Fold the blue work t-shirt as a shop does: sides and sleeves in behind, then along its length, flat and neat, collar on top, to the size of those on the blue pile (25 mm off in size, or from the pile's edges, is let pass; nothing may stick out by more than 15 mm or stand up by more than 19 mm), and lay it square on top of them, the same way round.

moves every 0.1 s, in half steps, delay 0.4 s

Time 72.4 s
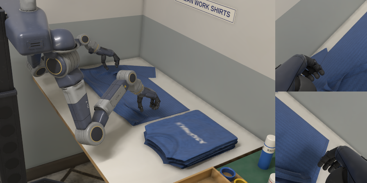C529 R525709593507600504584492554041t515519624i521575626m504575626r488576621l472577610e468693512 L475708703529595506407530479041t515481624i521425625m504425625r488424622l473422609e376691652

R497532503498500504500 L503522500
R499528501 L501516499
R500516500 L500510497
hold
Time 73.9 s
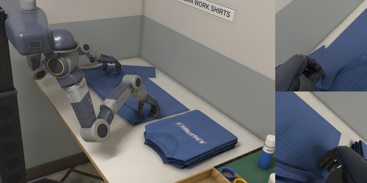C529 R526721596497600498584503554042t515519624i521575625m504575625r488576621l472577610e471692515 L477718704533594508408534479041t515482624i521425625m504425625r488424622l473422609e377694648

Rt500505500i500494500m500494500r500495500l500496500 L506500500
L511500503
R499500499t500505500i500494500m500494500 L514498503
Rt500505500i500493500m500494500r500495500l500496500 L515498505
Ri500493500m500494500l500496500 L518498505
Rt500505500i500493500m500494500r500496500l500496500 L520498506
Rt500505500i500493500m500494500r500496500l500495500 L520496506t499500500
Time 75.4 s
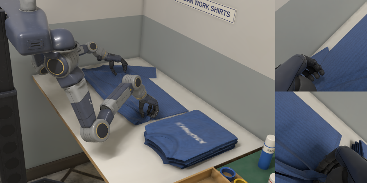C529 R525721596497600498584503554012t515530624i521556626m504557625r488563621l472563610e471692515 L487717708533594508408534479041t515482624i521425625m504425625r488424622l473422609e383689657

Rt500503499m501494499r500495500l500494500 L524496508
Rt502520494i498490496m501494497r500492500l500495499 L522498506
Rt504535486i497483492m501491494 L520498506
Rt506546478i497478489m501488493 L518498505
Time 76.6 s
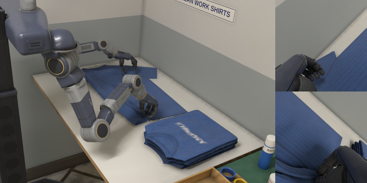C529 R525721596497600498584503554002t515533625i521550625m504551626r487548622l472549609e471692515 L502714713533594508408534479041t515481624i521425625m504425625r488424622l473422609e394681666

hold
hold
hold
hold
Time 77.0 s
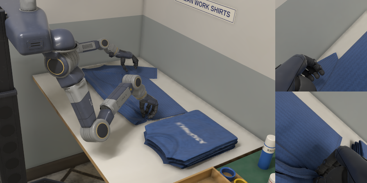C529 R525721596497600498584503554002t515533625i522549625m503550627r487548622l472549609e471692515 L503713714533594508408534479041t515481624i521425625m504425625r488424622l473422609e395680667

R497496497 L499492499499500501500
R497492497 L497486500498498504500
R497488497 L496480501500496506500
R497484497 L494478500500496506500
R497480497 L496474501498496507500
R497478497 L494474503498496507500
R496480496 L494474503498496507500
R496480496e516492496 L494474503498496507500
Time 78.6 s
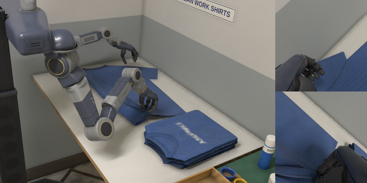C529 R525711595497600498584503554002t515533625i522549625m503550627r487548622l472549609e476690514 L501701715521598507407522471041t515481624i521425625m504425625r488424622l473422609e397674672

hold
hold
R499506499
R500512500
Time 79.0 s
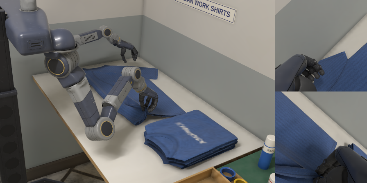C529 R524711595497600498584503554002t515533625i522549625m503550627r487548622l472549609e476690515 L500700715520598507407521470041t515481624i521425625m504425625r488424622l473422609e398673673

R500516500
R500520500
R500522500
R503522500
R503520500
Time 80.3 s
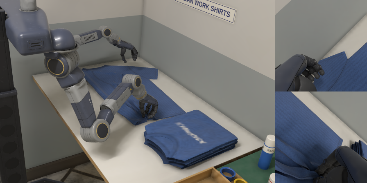C529 R525720596497600498584503554002t515533625i522549625m503550627r488548622l472549609e471693515 L500700715520598507407521470041t515481624i521425625m504425625r488424622l473422609e397673673

R500502500t501500498i499514501m500515500r499525502l497520502
Rt500481500i500529500m500528499r500528501l499527500
Rt500474500i499528498m501527499r500524499
Rt500474499i499526497m501522498r501512498l501512499
Rt500483498i499517497m501514498r501506499l502508499
Rt500490498i500510498m500509499
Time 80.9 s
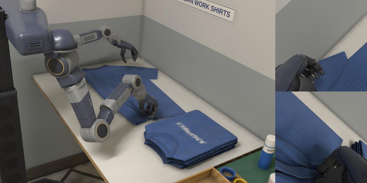C529 R525721596497600498584503554004t515536624i521554626m504555626r487557623l470558611e472693515 L500700715520598507407521470041t515481624i521425625m504425625r488424622l473422609e398673673

Rt500501500i500500501m500504500r500498500l502500499
Rt501519500i500489502m500495501
Rt502534496i500481501m500489500
R501500499t503542489i500477498m500486499
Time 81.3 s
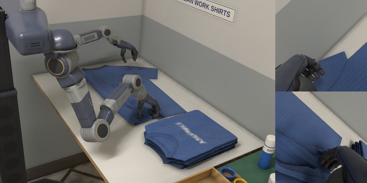C529 R526721596497600498584503554060t515509624i520585624m504583624r487580622l471579610e472693515 L500700715520598507407521470041t515481624i521425625m504425625r488424622l473422609e398673673

R501500499t502530491i500482497m500488499r500496500l500497500
Rt501511497i500490498m500491499r500492500l500493500
R500498500t499494504i500497500m500494500r500490500l500490500
Rt499491505i500498501m500497501r500491500l500491500
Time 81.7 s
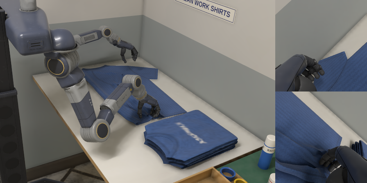C529 R526721596497600498584503554043t516522623i520578625m505582624r487578622l473579609e471693515 L500700715520598507407521470041t515481624i521425625m504425625r488424622l473422609e397673673

Rt498490505i500500501r500493500l500493500
R500500500t499492503
Rt499494502m500499501r500497500l500497500
R501500499t500495502i500502501r500498500l500498500
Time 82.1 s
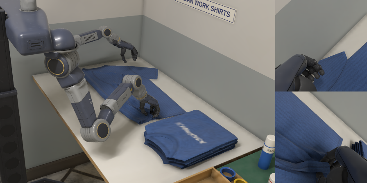C529 R526721596497600498584503554006t517545618i520564623m505569623r487571622l473573609e472692515 L500700715520598507407521470041t515481624i521425625m504425625r488424622l473422609e397673673

hold
Rt500497501r500498500l500499500
R500500500l500498500
hold
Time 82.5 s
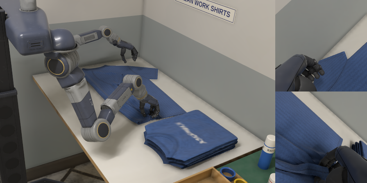C529 R526721596497600498584503554016t516535622i520564624m505568624r487564622l472566609e472692515 L500700715520598507407521470041t515481624i521425625m504425625r488424622l473422609e397673673

hold
Rt500498500
hold
hold
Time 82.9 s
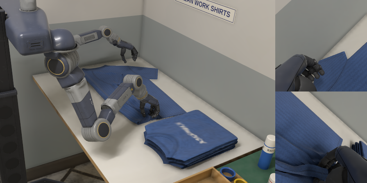C529 R527721596497600498584503554019t516532624i520565625m505567625r487562622l472564609e473692515 L500700715520598507407521470041t515481624i521425625m504425625r488424622l473422609e397673673

hold
R499498499t500498501
R499494499501500499500t500496501i501502500m499502500r500502500l500503500
R499492499t500492501i501506500m499505500r500509500l500509501
R497492497500500497500t500489500i500510500m500508500r500510500l500512501
R497490497502500496500t500490500m500507500r500510500l500512500
R497492497r500508500l500508499
R499494499501500499500
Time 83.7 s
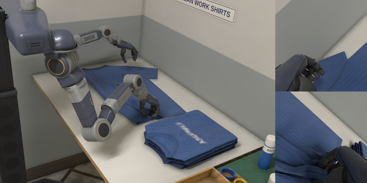C529 R527720596497600499584503554023t515529624i521566625m504568625r487563622l472564609e473692515 L500700715520598507407521470041t515481624i521425625m504425625r488424622l473422609e397673673

R499494499501500499500
hold
hold
hold
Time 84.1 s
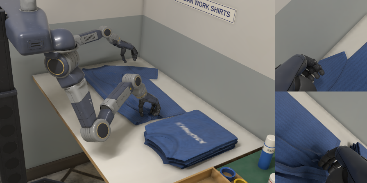C529 R526719596499600499584501554042t515518624i521576625m504576625r487575622l472578609e472692515 L500700715520598507407521470041t515481624i521425625m504425625r488424622l473422609e397673673

R500502500t500505500i500496500m500496500r500494500l500494500
R501506501
R500506500t500505500i500496500m500496500r500494500l500494500
R499504499t500504500i500496500m500496500r500494500l501494500
R499502499t500503500i500496500m500496500r500494500l501495500
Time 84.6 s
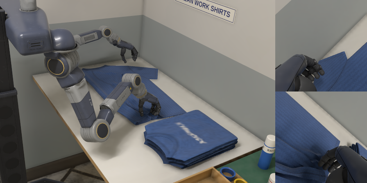C529 R527718596500600500584500554043t515518624i521576625m504576625r487577622l472579609e472693515 L500700715520598507407521470041t515481624i521425625m504425625r488424622l473422609e397673673

Rt499503500i500496500m500496500r500494500l500495500e507496496
Rt499504500i500496500m500496500r500494500l500495500
Ri500496500m500496500r500494500l500495500
Rt500504500i500496500m500496500r500494500l500495500
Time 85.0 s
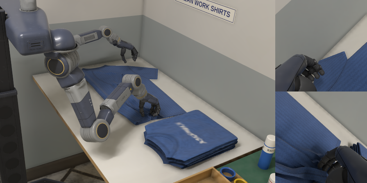C529 R527720597500600500584500554031t516524624i521570625m504570625r487568622l472570609e471693515 L500700715520598507407521470041t515481624i521425625m504425625r488424622l473422609e397673673

Rt500504500i500496500m500496500r500494500l500495500
Rt500504500i500496500m500496500r500494500l500495500
Rt500504500i500496500m500496500r500494500l500495500
Rt500505500i500496500m500495500r500494499l500495500
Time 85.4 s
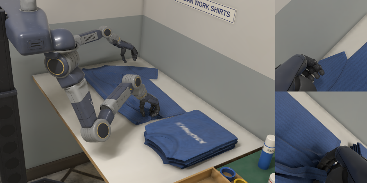C529 R527720597500600500584500554023t515528624i521565625m504565625r487561622l472564609e472692515 L500700715520598507407521470041t515481624i521425625m504425625r488424622l473422609e397673673

Rt500505500i500496500m500495500r500494499l500495500
Rt500505500i500495500m500495500r500494500l500495500
Rt500505500i500495500m500495500l500495500
Rt500506500i500495500m500495500l500495500
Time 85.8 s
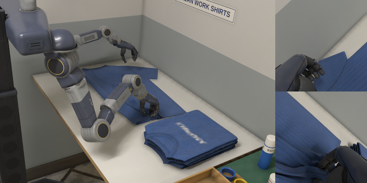C529 R527720597500600500584500554014t515532624i521561625m504560625r487554622l472558609e472692515 L500700715520598507407521470041t515481624i521425625m504425625r488424622l473422609e397673673

Rt500507500i500494500m500495500
Rt500508499i500494499m500494499
Rt500504498i500492498m500493499
Rt501513496m500496498
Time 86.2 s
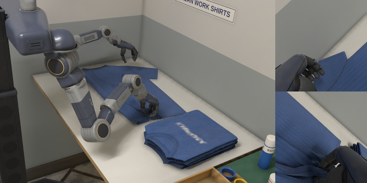C529 R527720597500600500584500554005t515536625i521556626m504555626r487548622l472552609e472692515 L500700715520598507407521470041t515481624i521425625m504425625r488424622l473422609e397673673

Rt503529489i499486494m501493496
Rt505542480i498480490m501490493
Rt506545476i498477489m501488493
hold
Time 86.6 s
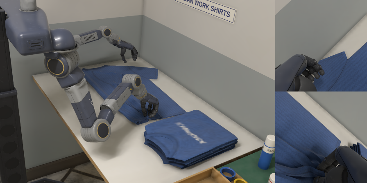C529 R527720597500600500584500554003t515535626i521553626m503552627r487547622l472549609e472692515 L500700715520598507407521470041t515481624i521425625m504425625r488424622l473422609e397673673

hold
Ri498476488
Rt506544476
hold
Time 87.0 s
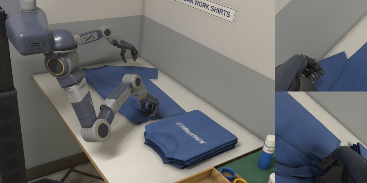C529 R527720597500600500584500554000t514537626i521553626m501552626r487548622l472549609e472692515 L500700715520598507407521470041t515481624i521425625m504425625r488424622l473422609e397673673

Rt506544476
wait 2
R497494497
R496488496
R496482496
R496478496
R495476494
R495476494
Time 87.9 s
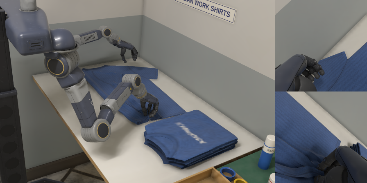C529 R527719597500600500584500554000t515537626i522553626m501553626r487548622l472549609e472692515 L500700715520598507407521470041t515481624i521425625m504425625r488424622l473422609e397673673

R495478494
R496480496
R496480496
R496484496
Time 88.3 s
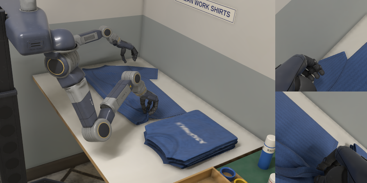C529 R526714596500600500584500554000t515537626i522553626m501553626r487548622l472549609e473692515 L500700715520598507407521470041t515481624i521425625m504425625r488424622l473422609e397673673

hold
hold
hold
hold
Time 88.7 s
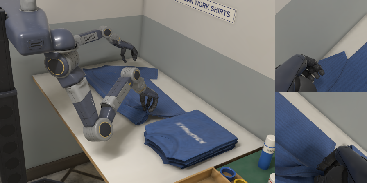C529 R525710595500600500584500554000t515537626i522553626m501553626r487548622l472549609e474691515 L500700715520598507407521470041t515481624i521425625m504425625r488424622l473422609e397673673

hold
R500506500
R500512500
R501518501
R503520503
R503522503
R501522501
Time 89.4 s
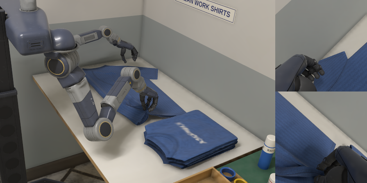C529 R525710595500600500584500554000t515537626i522553626m501553626r487548622l472549609e475691515 L500700715520598507407521470041t515481624i521425625m504425625r488424622l473422609e397673673

R503520500e499500496
R501514501
R500508500
hold
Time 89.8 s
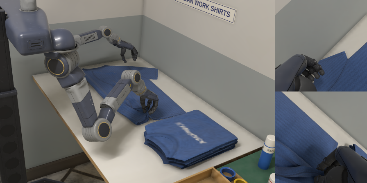C529 R526715596500600500584500554000t515537626i522553626m501553626r487548622l472549609e473692515 L500700715520598507407521470041t515481624i521425625m504425625r488424622l473422609e397673673

hold
hold
Rt506543477i497477489
Rt504530486i498487494m503495496r500506500l499506501
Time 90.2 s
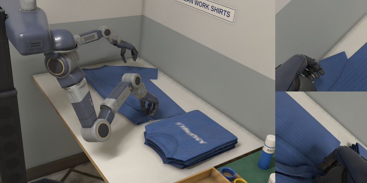C529 R526718596500600500584500554000t515537626i522553626m501553626r487547622l472549609e472692515 L500700715520598507407521470041t515481624i521425625m504425625r488424622l473422609e397673673

Rt501503497i499507500m503511500r499516501l498515502
Rt500482499i500520499m502519499r499525500l499522501
Rt500477499i499520499m501519499r500518500l501521499
Ri500518498m501514499r502509499
Rt500491500i500507500m501506500r501507499l502508499
Rt500499500
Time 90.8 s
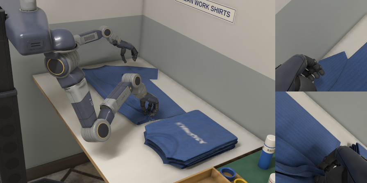C529 R526718596500600500584500554003t515539624i521557626m503559626r487557623l470559611e472692515 L500700715520598507407521470041t515481624i521425625m504425625r488424622l473422609e397673673

hold
Ri500499500r500501500
hold
hold
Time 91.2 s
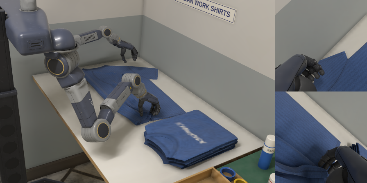C529 R526718596500600500584500554044t515517624i521576625m504575625r488573622l472577609e472692515 L500700715520598507407521470041t515481624i521425625m504425625r488424622l473422609e397673673

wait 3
R499494499
R499488499
R499484499
R500484497
R500484497
R499484499
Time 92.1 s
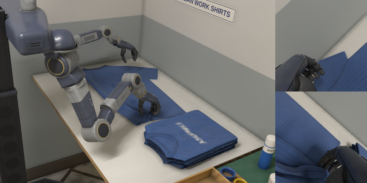C529 R526717596500600500584500554042t515518624i521575625m504575625r487576622l473578610e472692515 L500700715520598507407521470041t515481624i521425625m504425625r488424622l473422609e397673673

R497484500
R499488499
R499492499
hold
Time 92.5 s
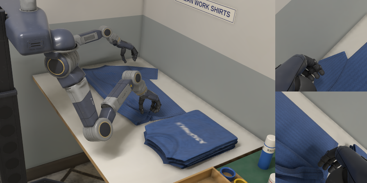C529 R526714596500600500584500554042t515518624i521575625m504575625r487576622l473578610e474691515 L500700715520598507407521470041t515481624i521425625m504425625r488424622l473422609e397673673

hold
hold
R510496502
R518490508
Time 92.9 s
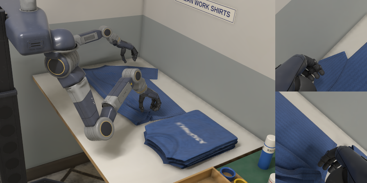C529 R526712596500600500584500554042t515518624i521575625m504575625r487576622l473578610e475691515 L500700715520598507407521470041t515481624i521425625m504425625r488424622l473422609e397673673

R525486512
R529486514
R533486515
R536486515
R538488517
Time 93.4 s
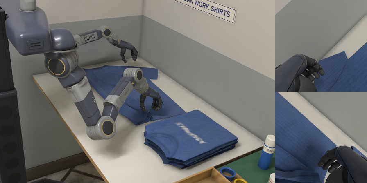C529 R528711597500600500584500554042t515518624i521575625m504575625r487576622l473578610e478689516 L500700715520598507407521470041t515481624i521425625m504425625r488424622l473422609e397673673

R541494517e535474514
R546498517e533472515
R550500519
R553502521
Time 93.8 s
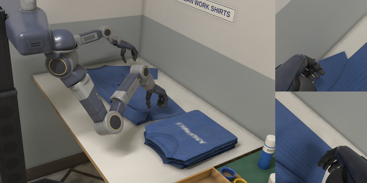C529 R536708601500600500584500554042t515518624i521575625m504575625r487576622l473578610e485685519 L500700715520598507407521470041t515481624i521425625m504425625r488424622l473422609e397673673

R556506519
R556508519
R552510517
R543512514
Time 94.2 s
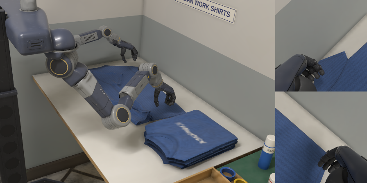C529 R546708605499600500584501554042t515518624i521575625m504575625r487576622l473578610e492679523 L500700715520598507407521470041t515481624i521425625m504425625r488424622l473422609e397673673

R535514511
R527516508
R517518503
R511524500
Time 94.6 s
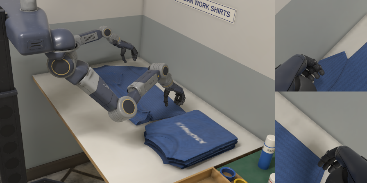C529 R558710610499600500584501554042t515518624i521575625m504575625r487576622l473578610e497674529 L500700715520598507407521470041t515481624i521425625m504425625r488424622l473422609e397673673

R507530499
R504532499
R501528499e500500503
R499516499
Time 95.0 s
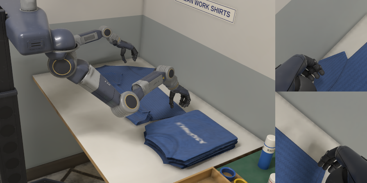C529 R565714612499600500584501554042t515518624i521575625m504575625r487576622l473578610e499671533 L500700715520598507407521470041t515481624i521425625m504425625r488424622l473422609e397673673

hold
R499500499
hold
hold
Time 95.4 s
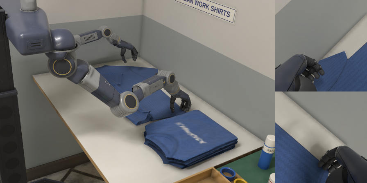C529 R566721613500600500584500554042t515518624i521575625m504575625r487576622l473578610e498672534 L500700715520598507407521470041t515481624i521425625m504425625r488424622l473422609e397673673

hold
R499502499
hold
R501502501
R504502504
R507502507t500501500
R508502509m499500501
R511502509
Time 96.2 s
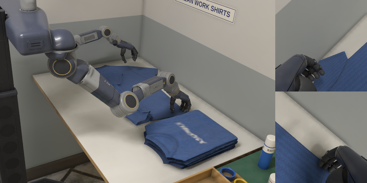C529 R566721613500600500584500554042t515518624i521575625m504575625r487576622l473578610e498672534 L500700715520598507407521470041t515481624i521425625m504425625r488424622l473422609e397673673

R511502509t500501501
R510502510m500502501
R511502512i500501500
R511502512t500502500
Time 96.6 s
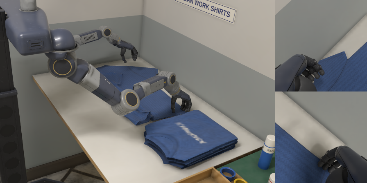C529 R568721615500600500584500554042t515518624i521575625m504575625r487576622l473578610e499670537 L500700715520598507407521470041t515481624i521425625m504425625r488424622l473422609e397673673

R512502510i500501500m500502500
R511502509
R510502507t501502499
R507502507
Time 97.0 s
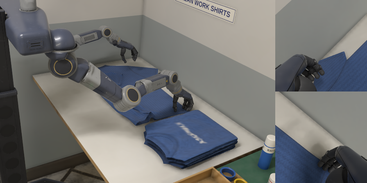C529 R570721617500600500584500554042t515518625i521575625m504574626r487576622l473578610e500668541 L500700715520598507407521470041t515481624i521425625m504425625r488424622l473422609e397673673

R505502506
R503502503m501501500
hold
Rm501502500
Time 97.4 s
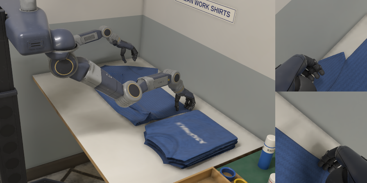C529 R573721620500600500584500554041t514519625i521575625m504575625r487576622l473578610e501665545 L500700715520598507407521470041t515481624i521425625m504425625r488424622l473422609e397673673

Rt501500500
R499498496
R499484496t500499500
R497470494m499500500
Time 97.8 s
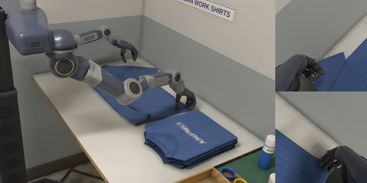C529 R574721621500600500584500554041t515520624i521575625m505576625r487576622l473578610e501664547 L500700715520598507407521470041t515481624i521425625m504425625r488424622l473422609e397673673

R496458493m499499500
R492458491
R485460487m500499500
R477466481
R467470471e497514459
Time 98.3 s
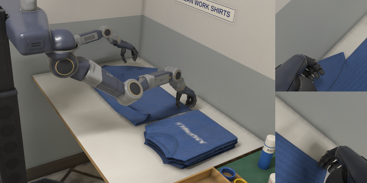C529 R574717620500600500584500554042t515519624i521575625m504577625r487576622l473578610e502664545 L500700715520598507407521470041t515481624i521425625m504425625r488424622l473422609e397673673

R456472462e494520450
R446472455e486526447
R441476452e479530448
R439482450e476532451
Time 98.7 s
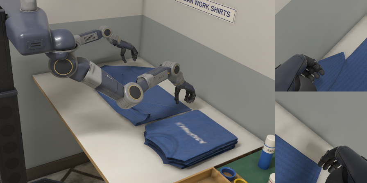C529 R570709617500600500584500554042t515519624i521575625m504576625r487576622l473578610e502665540 L500700715520598506407521470041t515481624i521425625m504425625r488424622l473422609e397673673

R439486450e474532455
R443490454e471528461
R447492459e471524467
R452494460
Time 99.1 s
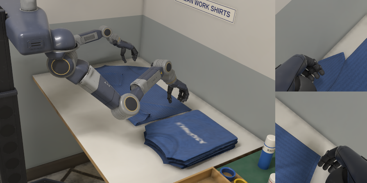C529 R559704608501600500584499554042t515519624i521575625m504576625r487576622l473578610e499671528 L500700715520598507407521470041t515481624i521425625m504425625r488424622l473422609e397673673

R453496462
R456496465
R461498468
R465498472
